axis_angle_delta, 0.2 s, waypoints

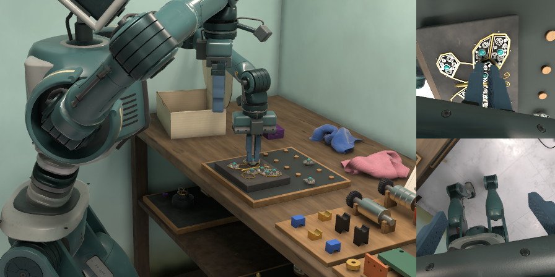R 323 -141 1171, 0 0 -100, 0 -100 0, 110. L 407 272 882, 0 0 -100, 99 16 0, 8. Base. Camera 354 -1452 1567, -4 94 -35, 100 4 1

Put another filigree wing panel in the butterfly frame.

right position: 0.0 0.0 0.0
left position: 0.0 0.0 -0.1; rotation: -0.14 0.14 0.98 0.1; gripper: 0.5
base: 0.0 0.0 -0.1
